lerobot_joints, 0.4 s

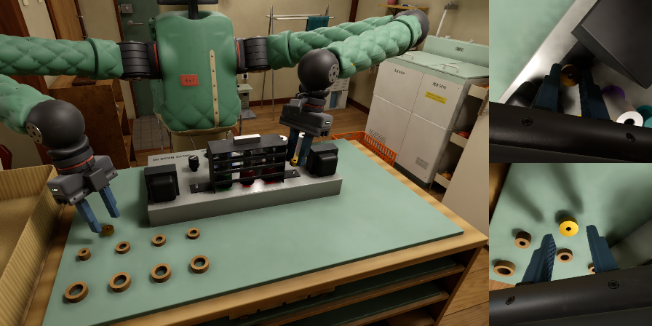R joints 113 56 -115 109 -80 67 -2, 773 -289 51, 15 19 -97, -77 63 0, 39. L joints 112 48 -106 114 102 -70 3, 725 149 105, 13 -21 -97, -87 -49 -1, 23. Torso joints 488. Base. Camera 1303 -129 470, -83 22 -51, 25 97 0
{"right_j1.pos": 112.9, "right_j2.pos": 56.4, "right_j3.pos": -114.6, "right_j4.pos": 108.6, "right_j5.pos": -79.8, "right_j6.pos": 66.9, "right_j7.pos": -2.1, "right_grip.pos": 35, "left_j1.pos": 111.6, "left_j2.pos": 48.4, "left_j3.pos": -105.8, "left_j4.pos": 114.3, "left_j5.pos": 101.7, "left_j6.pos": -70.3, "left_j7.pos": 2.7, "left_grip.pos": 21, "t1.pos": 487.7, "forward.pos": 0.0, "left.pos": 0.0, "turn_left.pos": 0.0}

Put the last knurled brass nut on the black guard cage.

{"right_j1.pos": 112.8, "right_j2.pos": 56.4, "right_j3.pos": -114.6, "right_j4.pos": 108.6, "right_j5.pos": -79.8, "right_j6.pos": 66.9, "right_j7.pos": -2.1, "right_grip.pos": 35, "left_j1.pos": 111.4, "left_j2.pos": 48.3, "left_j3.pos": -105.8, "left_j4.pos": 114.2, "left_j5.pos": 101.5, "left_j6.pos": -70.2, "left_j7.pos": 2.7, "left_grip.pos": 9, "t1.pos": 487.7, "forward.pos": 0.0, "left.pos": 0.0, "turn_left.pos": 0.0}
